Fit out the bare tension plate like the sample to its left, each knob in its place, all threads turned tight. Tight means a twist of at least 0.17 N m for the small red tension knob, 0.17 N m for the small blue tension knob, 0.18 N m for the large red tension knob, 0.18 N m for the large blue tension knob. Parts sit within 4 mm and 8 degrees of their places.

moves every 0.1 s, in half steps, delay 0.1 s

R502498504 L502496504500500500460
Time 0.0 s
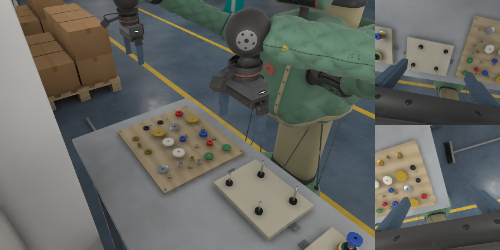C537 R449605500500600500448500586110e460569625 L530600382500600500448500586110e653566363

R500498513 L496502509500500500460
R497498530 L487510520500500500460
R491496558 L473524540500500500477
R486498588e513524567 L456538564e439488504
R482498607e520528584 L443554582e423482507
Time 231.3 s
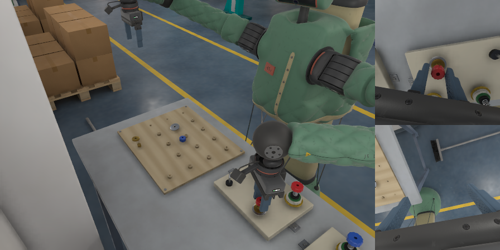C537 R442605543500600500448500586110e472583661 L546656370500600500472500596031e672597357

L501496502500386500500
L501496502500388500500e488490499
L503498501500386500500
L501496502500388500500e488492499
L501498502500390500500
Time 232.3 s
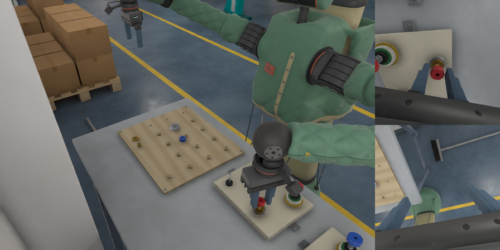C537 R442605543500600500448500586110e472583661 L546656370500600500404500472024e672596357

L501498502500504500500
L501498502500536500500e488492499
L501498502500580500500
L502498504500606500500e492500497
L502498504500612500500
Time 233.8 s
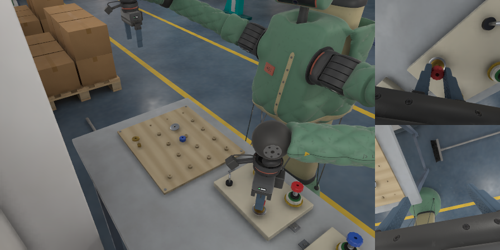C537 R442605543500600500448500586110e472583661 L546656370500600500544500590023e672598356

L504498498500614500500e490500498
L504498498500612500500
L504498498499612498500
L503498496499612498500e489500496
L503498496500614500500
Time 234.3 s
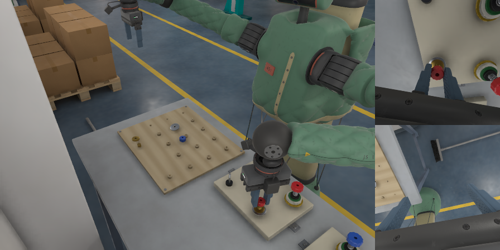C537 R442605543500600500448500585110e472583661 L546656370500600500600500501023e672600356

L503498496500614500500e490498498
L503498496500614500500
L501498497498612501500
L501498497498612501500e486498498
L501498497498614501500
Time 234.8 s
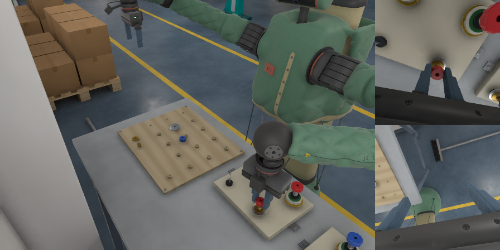C537 R442605543500600500448500585110e472583661 L547656370500600501553500415023e672601356

L499498498498586501500
L499498498498542501500
hold
hold
L500498500498500501510
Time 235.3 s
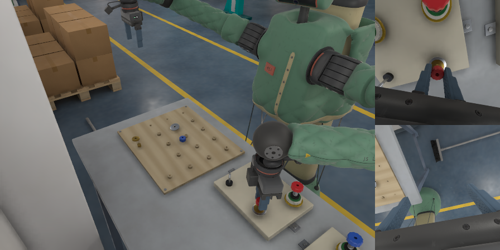C537 R442605543500600500448500585110e472583661 L547656370500600501506501400023e672601356

L500498500498500501509
hold
hold
L500498500498498501500
hold
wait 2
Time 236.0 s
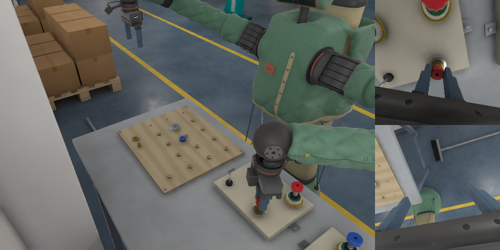C537 R442605543500600500448500586110e472583661 L547656370500600500506500400032e672601356

L501496502500488500500
L501496502500450500500e488492499
L501496502500410500500
L501496502498392501500e488492499
L503496501500388500500
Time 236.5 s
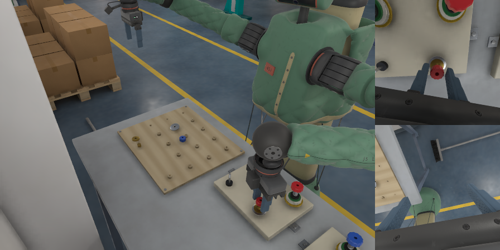C537 R442605543500600500448500586110e472583661 L546656370500600500548500412032e672600356

L503496501500388500500e493492499
L501498502500386500500
L501496502500386500500e488490499
L501498502500386500500
L501496502500388500500
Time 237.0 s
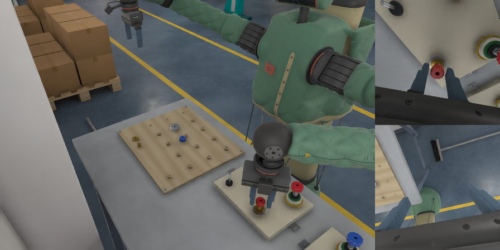C537 R442605543500600500448500586110e472583661 L546656370500600500600500495032e673599356

L501498502500390500500e488492499
L501498502500388500500
L501496502500388500500
L501496502500386500500e488492499
L503496501500386500500
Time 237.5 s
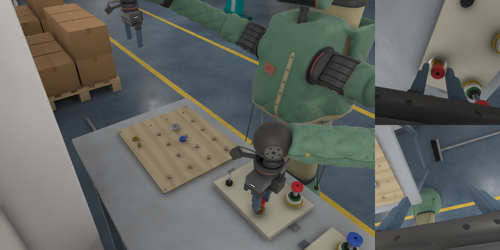C537 R442605543500600500448500586110e472583661 L546656370500600500558500582032e673599356

L501496502500386500500e487488500
L501498502500386500500
L501496502500386500500e488490499
L501498502500388500500
L501496502500388500500e488490499
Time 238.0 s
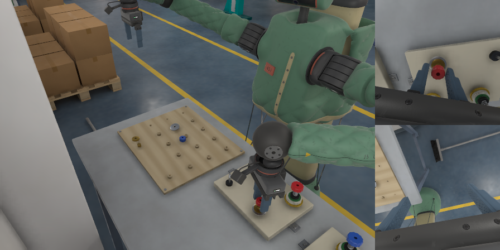C537 R442605543500600500448500586110e472583661 L546656370500600500460500592032e672597357

L501498502500388500500
L501496502500386500500e488490499
L503498501500386500500
L503496501500388500500e491490500
L503498501500392500500
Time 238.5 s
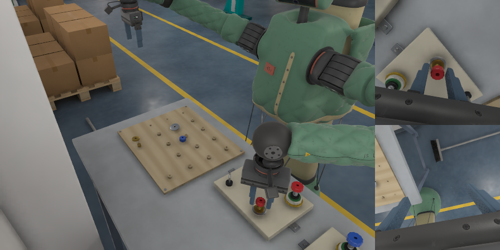C537 R442605543500600500448500586110e472583661 L546656370500600500401500514032e672596357

L501496502500428500500
L501498502500468500481
L501496502
hold
hold
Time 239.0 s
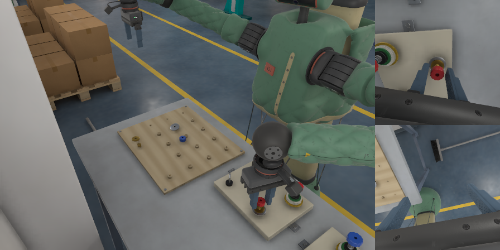C537 R442605543500600500448500586110e472583661 L546656370500600500404500471024e672596357

L501496502500506500500
L501496502500542500500e490494498
L501496502500584500500
L501496502500606500500e487500497
L503496501500612500500
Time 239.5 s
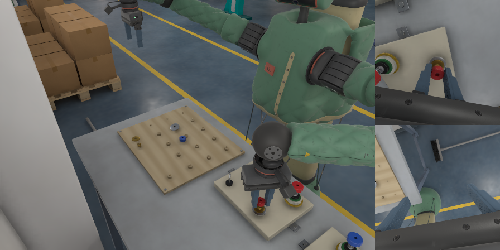C537 R442605543500600500448500586110e472583661 L546656370500600500401500510023e672596357

L504496503500614500500e490500498
L504496503500614500500
L504496503500612500500e492502497
L503496501500612500500
L503496501500612500500e492500497
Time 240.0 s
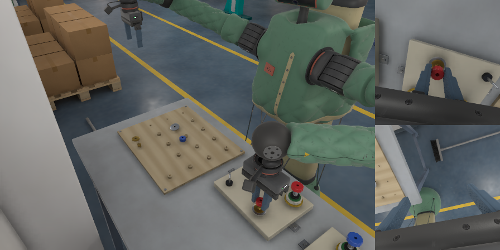C537 R442605543500600500448500586110e472583661 L546656370500600500457500590023e672597357

L504496500500612500500
L504496500500612500500e490500498
L504496500500612500500
L504496500500614500500e490500498
L504496498500612500500
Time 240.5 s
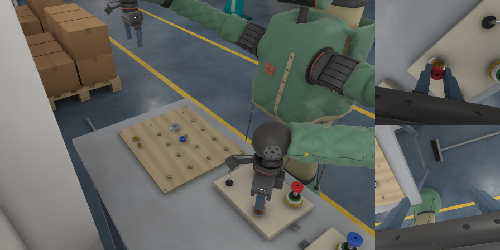C537 R442605543500600500448500586110e472583661 L546656370500600500554500584023e672599356

L504496498500614500500
L504496498500612500500e487502497
L504496498500612500500
L504496498500612500500e490498498
L503496496500610500500
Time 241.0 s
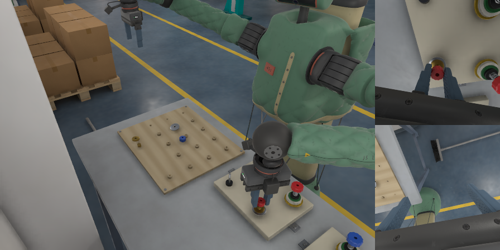C537 R442605543500600500448500585110e472583661 L546656370500600500600500497023e672600356

L503496496500612500500e490498498
L501496497498614501500
L501496497498612501500
L501496497498612501500e490500498
L501496497498610501500
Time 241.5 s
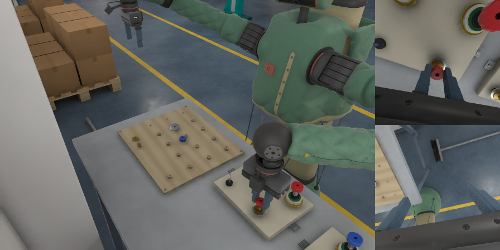C537 R442605543500600500448500585110e472583661 L547656370500600500550500413023e672601356

L501496497500580500500
L500496500500538500500
L500496500
hold
L500496500498500501510
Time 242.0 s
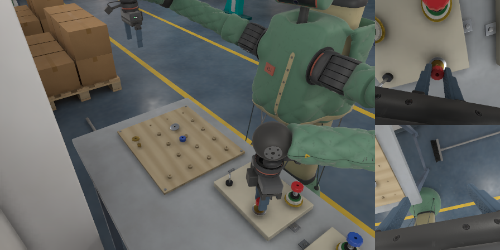C537 R442605543500600500448500585110e472583661 L547656370501600500506500400023e672601356

L500496500498500501509
hold
hold
L501496502500498500500
L503496501500466500500e488492499
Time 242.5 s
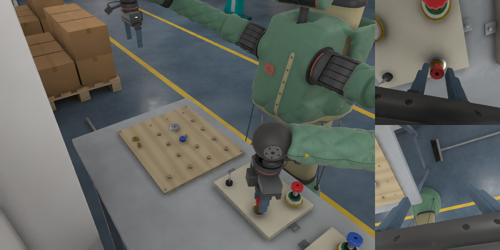C537 R442605543500600500448500586110e472583661 L546656370500600500506500400032e672601356

L501498502500424500500
L501498502500396500500e490494498
L501498502500388500500
L501496502500386500500e493490499
L503498501500388500500
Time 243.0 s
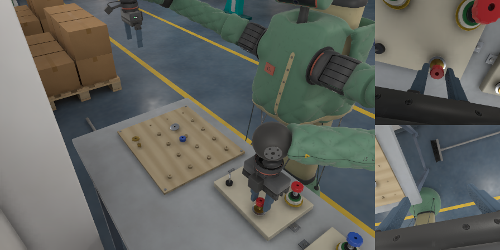C537 R442605543500600500448500586110e472583661 L546656370500600500574500432032e672600356

L503496501498388501500
L501496502500384500500e488492499
L501496502500388500500
L501496502500388500500e488490499
L501498502500386500500
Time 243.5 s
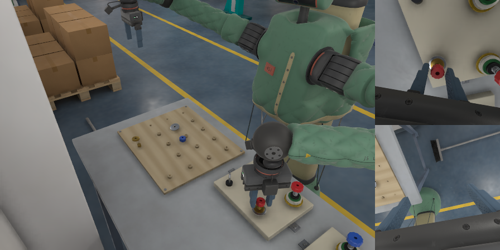C537 R442605543500600500448500586110e472583661 L546656370500600500596500528032e673599356

L501496502500388500500e488490499
L501498502500388500500
L501496502500386500500
L501496502500388500500e488492499
L501496502500388500500
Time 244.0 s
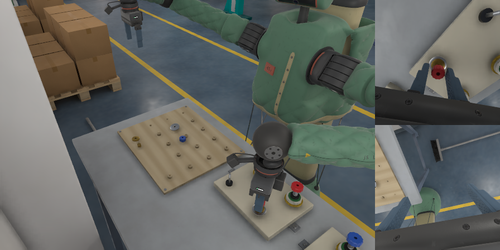C537 R442605543500600500448500586110e472583661 L546656370500600500526500597032e672598356

L501496502500388500500e488490499
L503498501500386500500
L503498501500386500500e487490500
L501498502500388500500
L501496502500388500500e488490499
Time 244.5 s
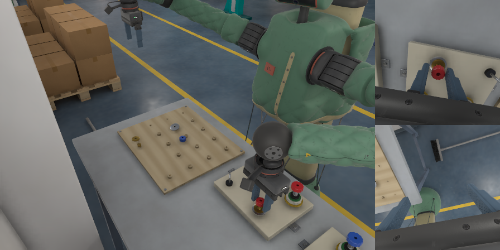C537 R442605543500600500448500586110e472583661 L546656370500600500432500573032e672597357

L501496502500386500500
L501496502500386500500e488490499
L501498502500388500500
L503496501500388500500e491492500
L503496501500410500500
